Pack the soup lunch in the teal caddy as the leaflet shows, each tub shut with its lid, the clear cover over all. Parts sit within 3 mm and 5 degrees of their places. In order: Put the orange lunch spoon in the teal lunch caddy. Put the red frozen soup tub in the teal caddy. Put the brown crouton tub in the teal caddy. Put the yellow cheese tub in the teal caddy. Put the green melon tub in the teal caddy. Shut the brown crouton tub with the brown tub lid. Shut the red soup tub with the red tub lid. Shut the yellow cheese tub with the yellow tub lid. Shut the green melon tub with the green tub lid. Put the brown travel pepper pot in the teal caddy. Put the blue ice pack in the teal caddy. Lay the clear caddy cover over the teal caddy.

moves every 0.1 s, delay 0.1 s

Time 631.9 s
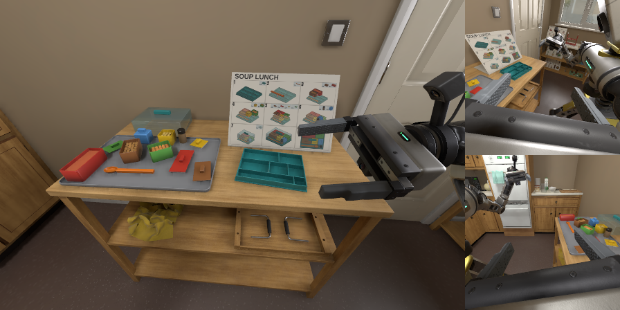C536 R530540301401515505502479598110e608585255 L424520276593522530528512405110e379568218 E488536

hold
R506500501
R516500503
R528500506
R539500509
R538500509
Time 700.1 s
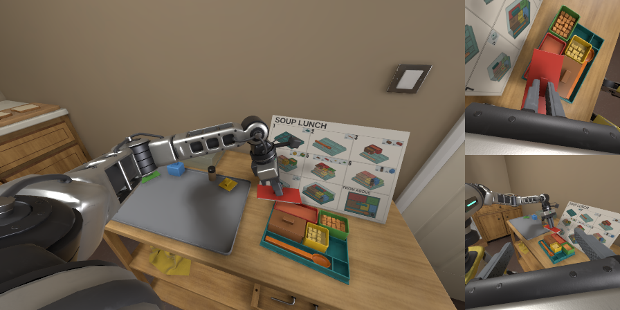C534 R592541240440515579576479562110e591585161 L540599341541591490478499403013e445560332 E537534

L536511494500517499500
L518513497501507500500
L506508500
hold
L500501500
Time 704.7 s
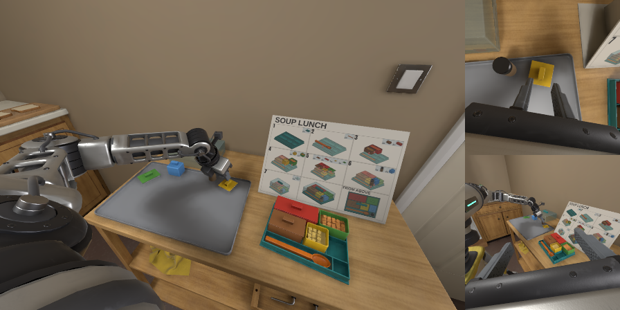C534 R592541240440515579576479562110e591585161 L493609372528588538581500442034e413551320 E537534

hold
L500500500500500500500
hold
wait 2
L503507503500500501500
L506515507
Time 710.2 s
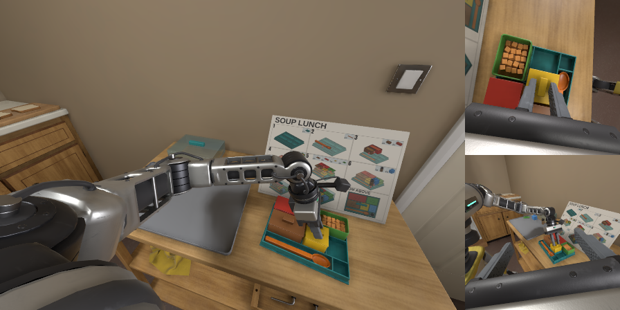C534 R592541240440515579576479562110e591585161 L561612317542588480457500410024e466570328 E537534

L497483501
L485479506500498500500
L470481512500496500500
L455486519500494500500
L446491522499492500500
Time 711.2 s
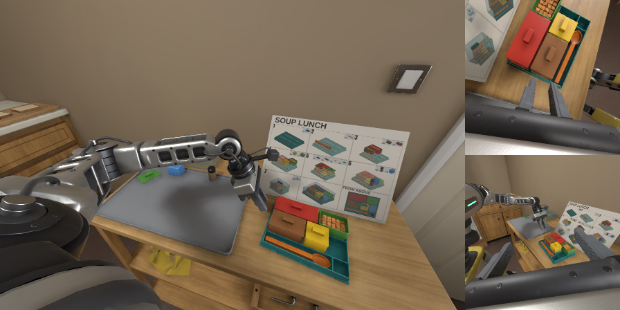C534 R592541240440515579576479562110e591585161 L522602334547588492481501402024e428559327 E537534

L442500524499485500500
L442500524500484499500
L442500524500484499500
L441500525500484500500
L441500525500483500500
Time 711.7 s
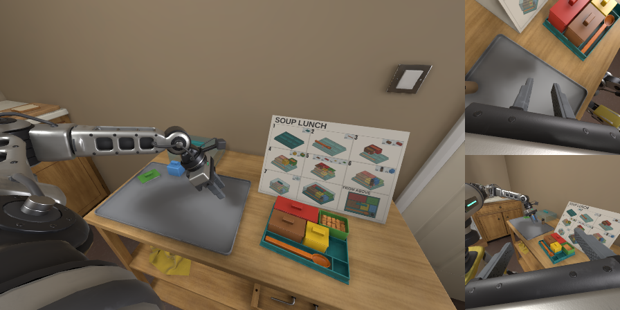C534 R592541240440515579576479562110e591585161 L490602347549587505510500400034e403539313 E537534

L441500525500483500500e484467474
L441500525501484499500e488475476
L442500525501484499500
L441500524500484500500
L441499524500485500500
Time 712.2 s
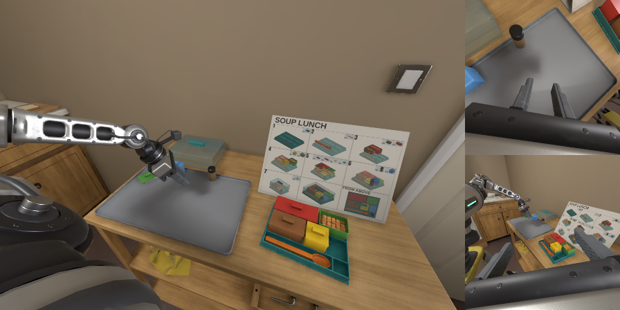C534 R592541240440515579576479562110e591585161 L459602360546586520540500408034e395522299 E537534

L441500524500485500500
L441501524500486500500
L441501524501487500500
L441502525501488500500
L443505525500489500500
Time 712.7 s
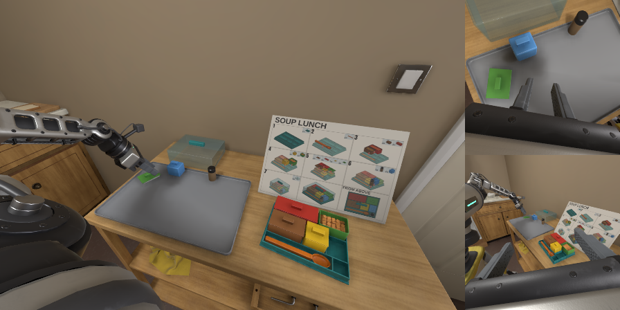C534 R592541240440515579576479562110e591585161 L427602374540586532562500421034e392520294 E537534

L449510525500491500500
L459514524501493500500
L477517519
L493516512500498501500
L500510505
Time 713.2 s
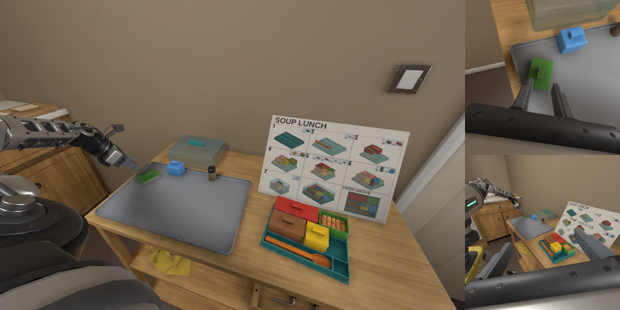C534 R592541240440515579576479562110e591585161 L407608385537585537571500430034e394528300 E537534

hold
hold
hold
L504508505
L508516509
L511523511500501500500
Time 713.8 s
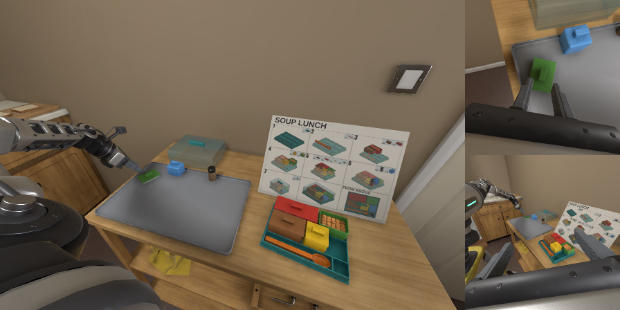C534 R592541240440515579576479562110e591585161 L407611387536586537572500430034e395531303 E537534

L510524511
L509520508
L506514505
L502507503
L501503501500500500466
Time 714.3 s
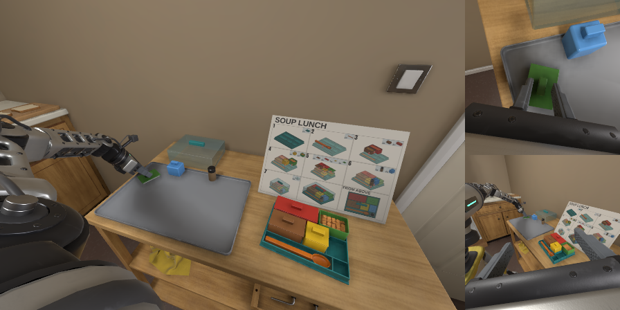C534 R592541240440515579576479562110e591585161 L412621391536586537571500430034e400538309 E537534

hold
L500500500
hold
L500498500
L500490500
L501480500
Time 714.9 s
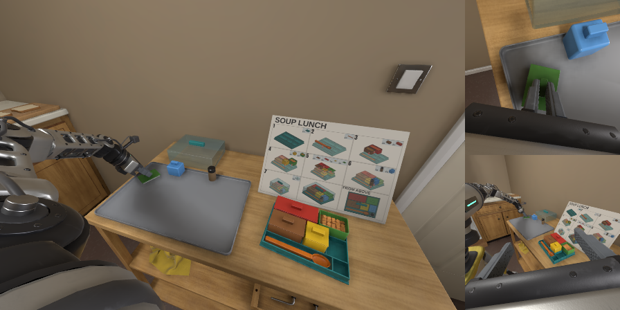C534 R592541240440515579576479562110e591585161 L412622392536586537571500430013e400538310 E537534

L508467497500502500500
L517458494500505499500
L531459488500507500500
L544466484500508500500e491487485
L554477481500510500500e494493489
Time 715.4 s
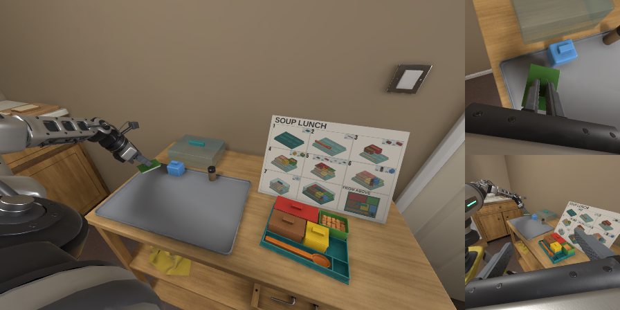C534 R592541240440515579576479562110e591585161 L420605389538586535567500425013e396530303 E537534

L558486479500511499500
L559494478499512499500
L560498478499513499500
L561500478500513500500
L560500478500514500500
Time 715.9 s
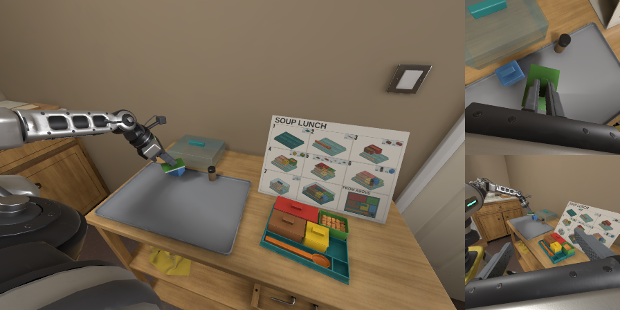C534 R592541240440515579576479562110e591585161 L450598378544586526550500413013e395529302 E537534

L560500477500514499500
L560500477500515499500
L560500477500515500500
L559500477499515500500
L559500477500515500500
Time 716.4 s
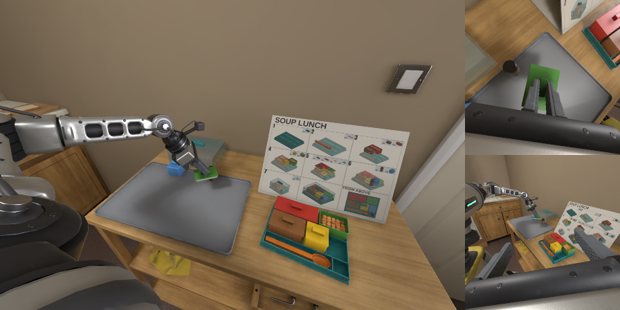C534 R592541240440515579576479562110e591585161 L482598365550586514526501403013e402537311 E537534

L559500478500515500500
L560500477500515500500e537522527
L559500477500515499500e540519525
L559500477500515499500e544518523
L558500478500514500500e548516521
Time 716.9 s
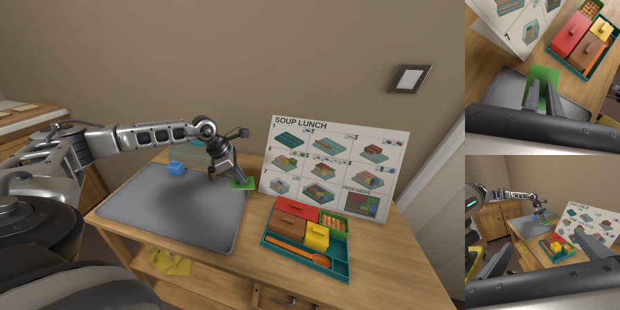C534 R592541240440515579576479562110e591585161 L514598353551586499498500400013e419549325 E537534

L558500478500513500500e551514518
L558500477500513500500e553512514
L558500477500512500500e557508511
L559500478500511499500
L559501478501510499500
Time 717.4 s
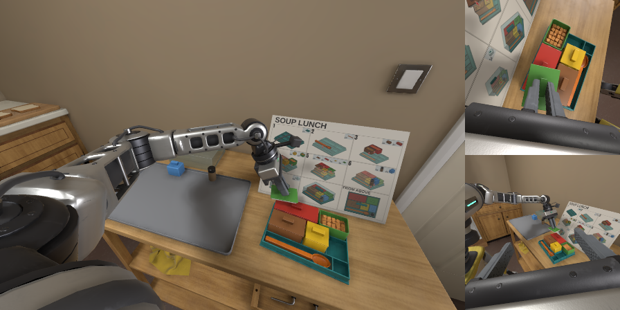C534 R592541240440515579576479562110e591585161 L545598340549586486473500404013e447556334 E537534

L557502479501509500500
L553505480500508500500
L547508483500506499500
L531511489500504499500
L515512495
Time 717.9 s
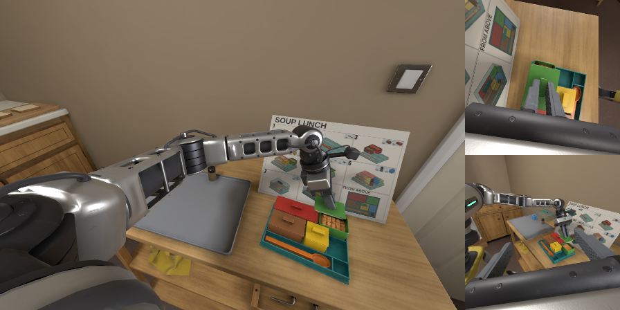C534 R592541240440515579576479562110e591585161 L574600329546586478458500409013e477557331 E537534

L505509499
hold
hold
hold
L498503499
L497507498
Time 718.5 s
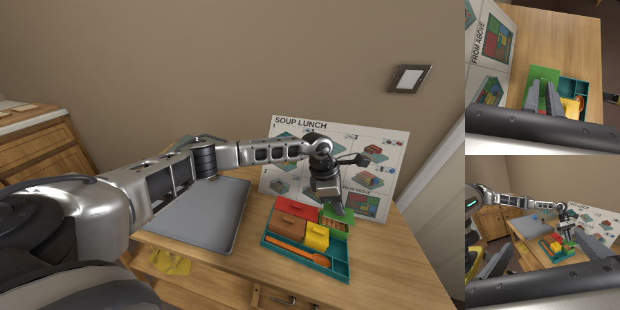C534 R592541240440515579576479562110e591585161 L579603328547586478456500410013e482559329 E537534

L498511499
L499512500501500501500
L500512499
L500511499500500500500
L500510500
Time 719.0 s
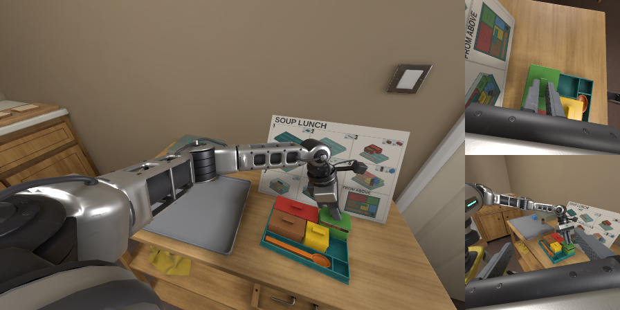C534 R592541240440515579576479562110e591585161 L578608327546586478456501410013e481561329 E537534

L500509501
hold
L500502500
hold
hold
L500500500500500500500
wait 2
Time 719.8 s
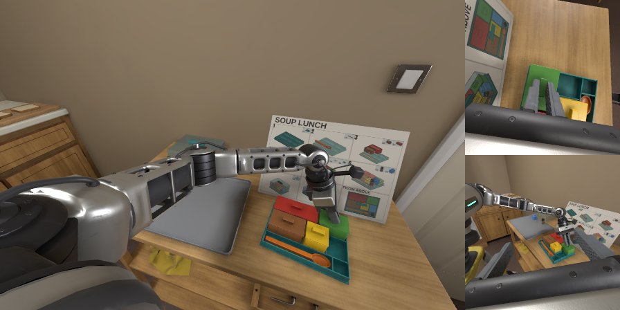C534 R592541240440515579576479562110e591585161 L578612327546586478456501410013e481562328 E537534

hold
L500500500500500500511
hold
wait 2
L500497500
L500489500
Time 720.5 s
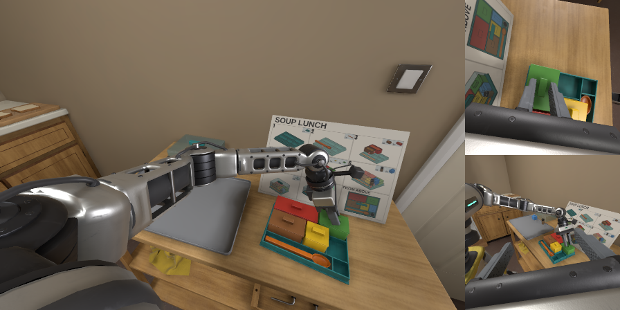C534 R592541240440515579576479562110e591585161 L578612327546586478456501410024e481563328 E537534

L495480503500499500500
L482474509500496500500
L468474516500493500500
L455481523500490500500
L447488528499487501500
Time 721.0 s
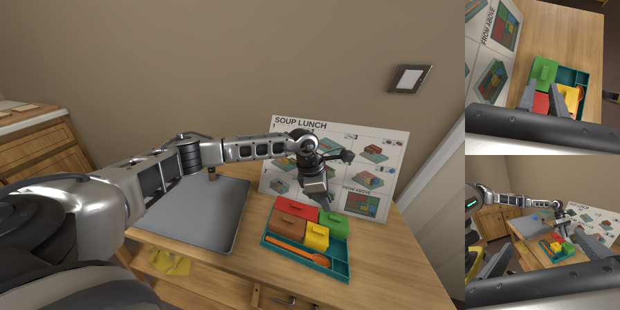C534 R592541240440515579576479562110e591585161 L568600332548586482463501407024e473558332 E537534

L444494529499484501500
L444497529500483500500
L443500529500482500500
L443500530500481500526
L443500530500480500500
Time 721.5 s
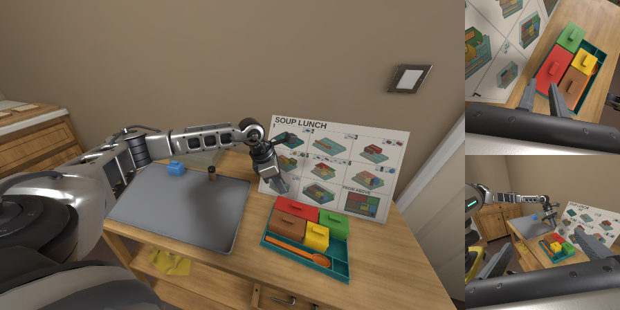C534 R592541240440515579576479562110e591585161 L538598348551586497494501400025e443555333 E537534

L444500530500480500500
L444500530500480500500
L443500530500480500500
L442500530500481500500
L442500530500482501500
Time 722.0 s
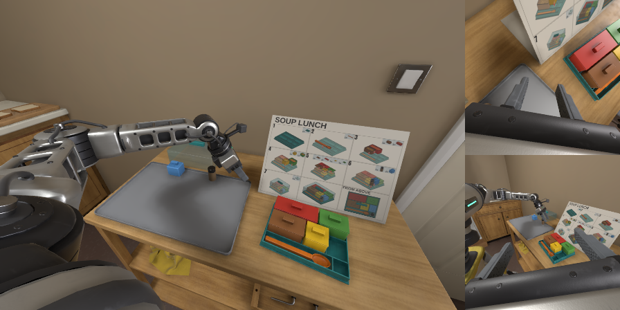C534 R592541240440515579576479562110e591585161 L508598364549586517531501405050e418548324 E537534

L443501531500483501500
L445503530500486500500
L449506528500489500500
L460508525500491500500
L478512517
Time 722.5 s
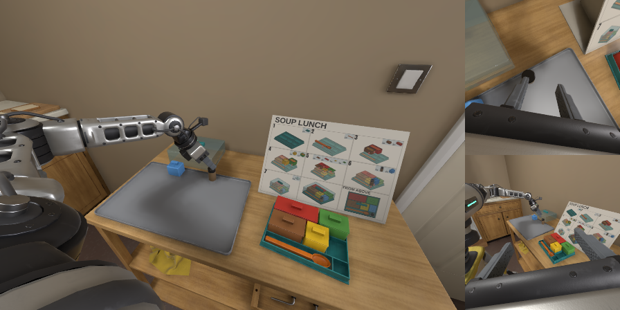C534 R592541240440515579576479562110e591585161 L479599380543586528554500416050e405540315 E537534

L492512510
L499507504
hold
hold
hold
L505508503
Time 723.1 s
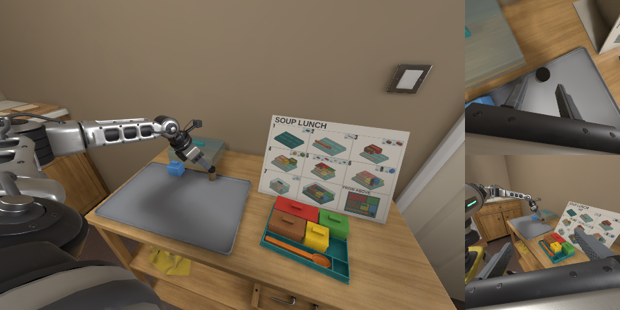C534 R592541240440515579576479562110e591585161 L475603384542586529556500417050e405541315 E537534

L509517506
L512524508
L511525508
L509521506
L506514504e508504506
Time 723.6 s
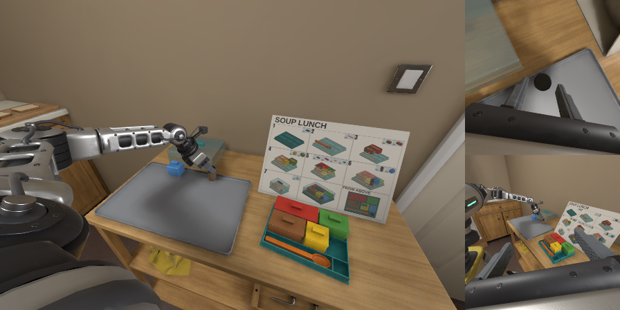C534 R592541240440515579576479562110e591585161 L480612387542586529556500417050e410546319 E537534

L503507502
L501502502500499500477
L500501500
hold
hold
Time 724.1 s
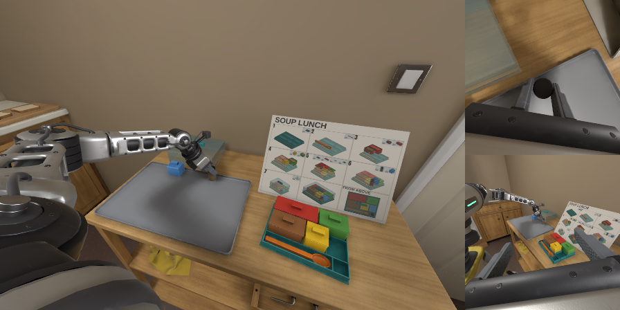C534 R592541240440515579576479562110e591585161 L481616388542586529557500418031e413548320 E537534

L500498500
L500490500500500500494
L501479499
L506466494
L514457487
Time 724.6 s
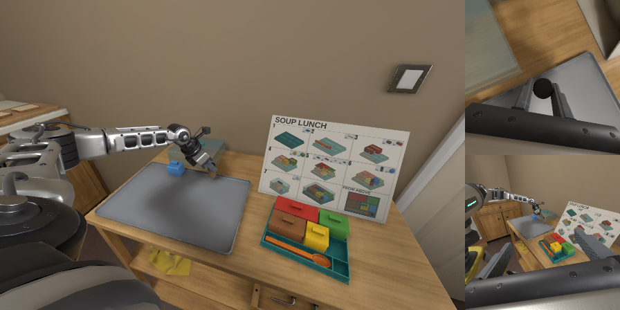C534 R592541240440515579576479562110e591585161 L482610388542586530557500418031e412546320 E537534

L525458477
L536466467
L542478460
L545487457
L547494456
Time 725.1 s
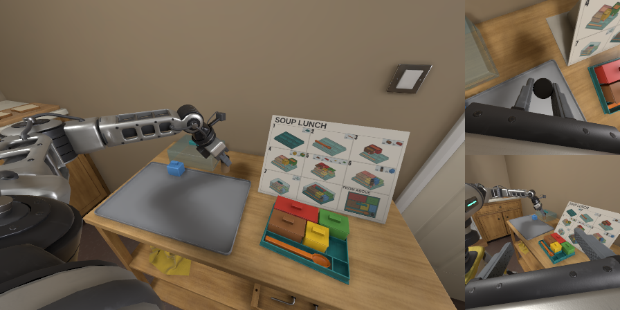C534 R592541240440515579576479562110e591585161 L498592372542586530557501418031e411543320 E537534

L547498456
L547500456
L546501456e537511518
L546501456
L547500456
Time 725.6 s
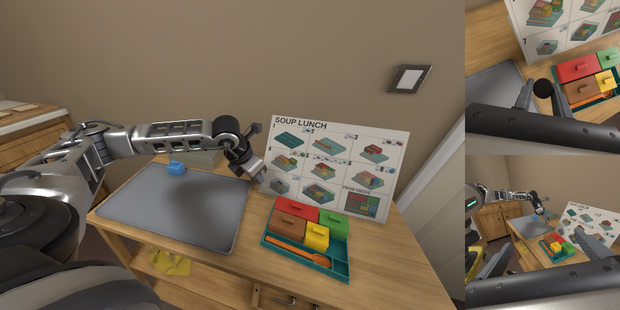C534 R592541240440515579576479562110e591585161 L523591348542586530557501418031e426549328 E537534

L547500455
L546500455500501500500
L546500456
L546501456
L547502456
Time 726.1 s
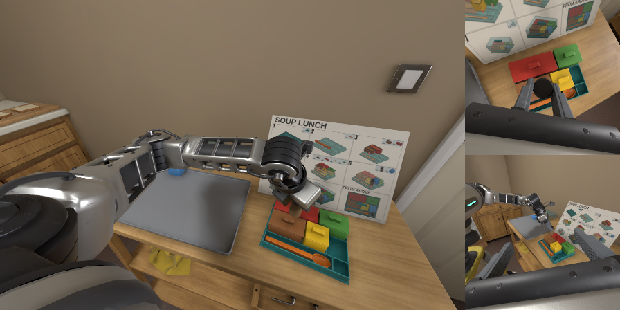C534 R592541240440515579576479562110e591585161 L548591324542586529557501418031e455557334 E537534

L546503456e561503489
L543504459e555503485
L537507464e547505482
L525511475
L513512487
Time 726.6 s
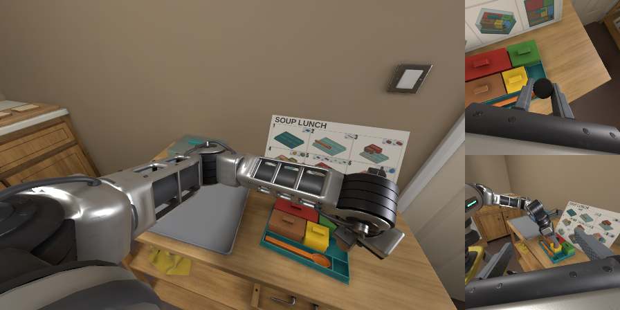C534 R592541240440515579576479562110e591585161 L570594303542586529557501418031e486560327 E537534

L504508496
L501503499
hold
L500500500
L499501500
L498505498
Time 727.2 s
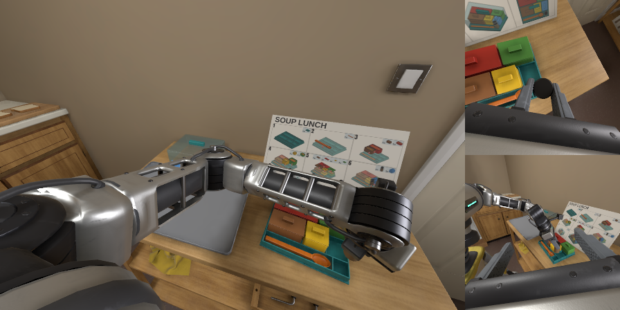C534 R592541240440515579576479562110e591585161 L572597301542586529557500418031e490562325 E537534

L497510497
L497518498
L499525499
L499528500
L500525500
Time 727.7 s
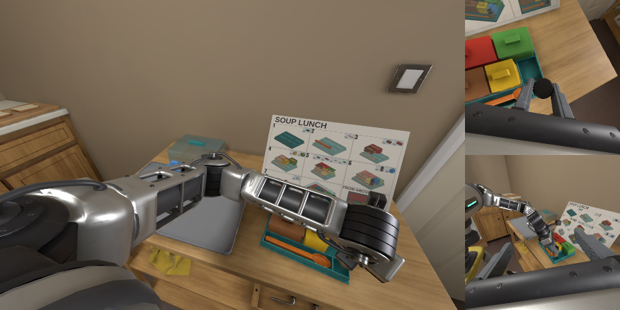C534 R592541240440515579576479562110e591585161 L571606300542586529557500418031e489565324 E537534

L500520500
L500515500
L500512500
L500510500
L500506500
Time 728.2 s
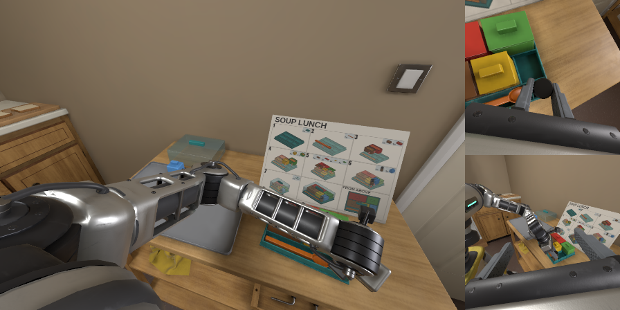C534 R592541240440515579576479562110e591585161 L571615300542586529557500418031e487570322 E537534

hold
hold
L500500500
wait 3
L500500500500500500510
hold
hold
